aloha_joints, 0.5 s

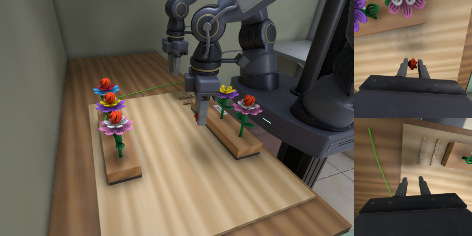R joints -15 15 -26 119 -18 42 -10, 379 -275 130, 5 2 -100, -23 97 1, 30. L joints -24 34 -5 102 -21 52 18, 442 88 139, 1 0 -100, 26 96 0, 26. Torso joints 509. Base. Camera 681 511 432, -32 -79 -53, -93 37 2
[-0.425, 0.590, -0.089, 1.784, -0.359, 0.916, 0.321, 0.24, -0.260, 0.265, -0.448, 2.083, -0.310, 0.734, -0.182, 0.27, 0.509, 0.000, 0.000, 0.000]

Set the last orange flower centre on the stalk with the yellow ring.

[-0.652, 0.439, -0.026, 1.919, -0.320, 1.016, 0.561, 0.23, 0.195, 0.433, -0.349, 1.889, -0.078, 0.533, -0.669, 0.27, 0.509, 0.000, 0.000, 0.000]
